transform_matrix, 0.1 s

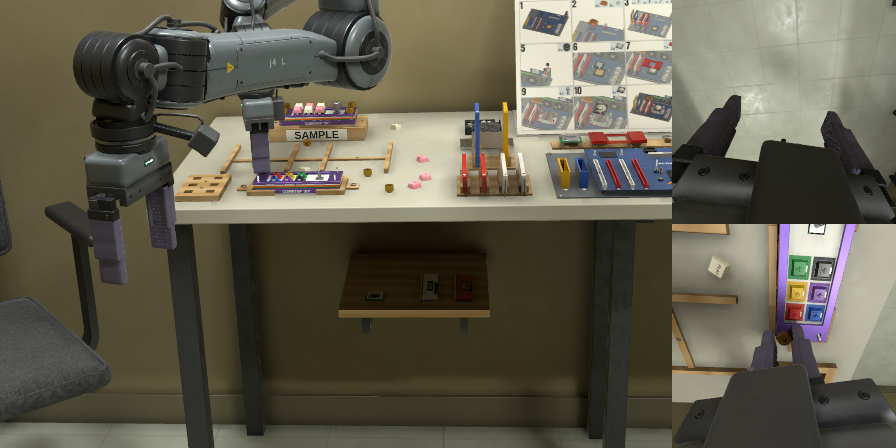R 362 -82 40, 0 0 -100, -49 87 -1, 20. L 166 627 169, 0 0 -100, 0 -100 0, 94. Base. Camera -470 1595 616, 36 -87 -35, -93 -37 -5
right matrix: -0.871 -0.491 0.003 0.362 -0.491 0.871 -0.005 -0.082 0.000 -0.005 -1.000 0.040; gripper: 0.020
left matrix: 1.000 0.000 -0.001 0.166 0.000 -1.000 0.000 0.627 -0.001 0.000 -1.000 0.169; gripper: 0.094
base: 0.000 0.000 0.000

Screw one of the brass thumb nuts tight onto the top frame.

right matrix: -0.908 -0.418 0.002 0.362 -0.418 0.908 -0.005 -0.082 0.000 -0.005 -1.000 0.040; gripper: 0.006
